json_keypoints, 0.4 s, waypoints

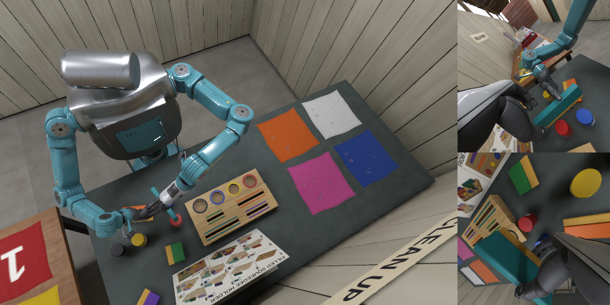R 435 -50 970, -19 98 -1, 2 -1 -100, 68, tips 15 5 125, 21 88 126, 4 88 125. L 481 0 1073, 0 0 -100, -18 98 0, 47, tips 15 -16 125, 21 -78 126, 4 -78 125. Base. Camera 761 25 2016, -34 24 -91, 48 88 6
{"right": {"points": [457.4, -168.1, 971.2, 433.8, -49.9, 1013.9, 435.8, -50.6, 925.7], "thumb": [15.3, 4.6, 124.8], "index": [20.8, 87.6, 125.5], "middle": [3.9, 88.0, 125.4]}, "left": {"points": [481.0, 1.0, 1193.3, 474.9, 33.1, 1073.2, 486.9, -32.3, 1073.5], "thumb": [14.8, -16.3, 124.6], "index": [20.6, -77.8, 125.6], "middle": [4.4, -77.9, 125.1]}, "base": [0.0, 0.0, 0.000]}

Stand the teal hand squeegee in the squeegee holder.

{"right": {"points": [452.9, -164.8, 969.5, 432.1, -46.7, 1006.8, 432.4, -46.5, 932.8], "thumb": [16.2, 32.7, 122.6], "index": [20.3, 68.7, 124.4], "middle": [4.1, 78.4, 124.4]}, "left": {"points": [481.7, -1.6, 1193.3, 475.7, 30.1, 1073.1, 487.7, -34.6, 1073.5], "thumb": [14.7, -16.0, 124.6], "index": [20.7, -78.0, 125.7], "middle": [4.4, -78.2, 124.8]}, "base": [-0.2, 0.0, 0.000]}
